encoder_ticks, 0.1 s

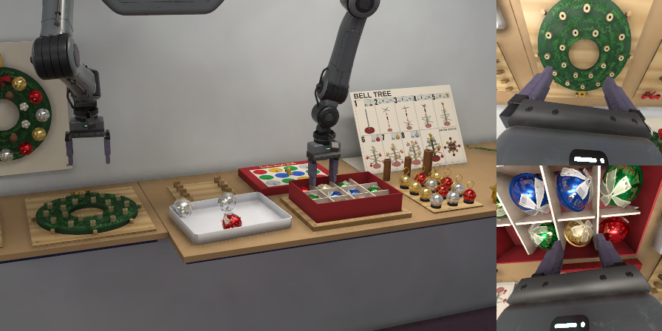R joints 12 72 -91 88 -12 -16 79, 122 -487 75, 0 0 -100, -26 97 0, 63. L joints -52 3 -10 123 17 -70 -7, 119 220 179, 0 0 -100, 0 100 0, 94. Torso joints 705. Base. Camera -1883 118 818, 93 -17 -32, -18 -98 0
2187,2862,1015,3048,1909,1865,2944,63,1458,2088,1937,3447,2238,1247,1968,94,705,0,0,2048

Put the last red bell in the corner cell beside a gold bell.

2187,2874,1017,3065,1906,1860,2945,69,1458,2088,1936,3446,2238,1247,1968,94,705,0,0,2048
